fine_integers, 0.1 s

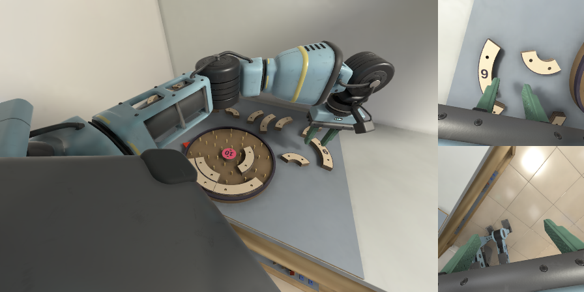R 376 -327 181, 0 0 -100, -17 -99 0, 110. L 654 133 76, 3 2 -100, -66 75 -1, 39. Base. Head 52 47. Camera 205 63 407, 42 54 -73, 79 -62 0
37634,-32747,18074,-31302,2650,-32,11000,65365,13333,7649,-11043,29010,52,3934,0,0,0,9079,8190

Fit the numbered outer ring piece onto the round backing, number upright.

37630,-32754,18068,-31290,2649,-30,11000,68560,10302,7248,-12083,28334,-17,3934,-9,-8,0,9070,8188
